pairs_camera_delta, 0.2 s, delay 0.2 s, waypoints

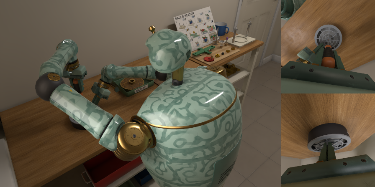R -259 69 1169, -46 87 16, 61 45 -65, 3. L -307 -26 1060, 6 80 60, -97 -10 23, 29. Base. Camera 797, -6 -80 -59

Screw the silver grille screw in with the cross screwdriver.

R: position x=+0 y=+1 z=+1 rotation rx=+0.1 ry=+0.0 rz=+0.0 grip=-3 | L: position x=-1 y=+0 z=+1 rotation rx=-3.8 ry=-44.3 rz=-33.1 grip=-29 | base forward=+0 left=+1 turn_left=+0.0
